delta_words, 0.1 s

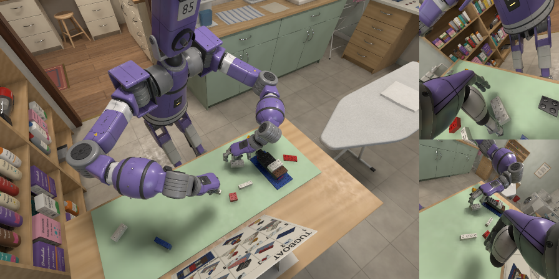R -32 727 325, 0 100 0, 85 1 52, 0, tips 21 44 80, 18 46 124, 6 43 75, -10 40 66. L 104 800 517, 0 100 0, 100 0 2, 88, tips 15 5 125, 24 -99 125, 6 -99 125, -10 -40 66. Base. Camera 1729, -3 79 62, 100 3 0

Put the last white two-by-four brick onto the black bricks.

R right 0t501501500i499502500m500500500r500500500 L near 1 tipaway 0 open 1t500500500i500500500m500500500r500500500
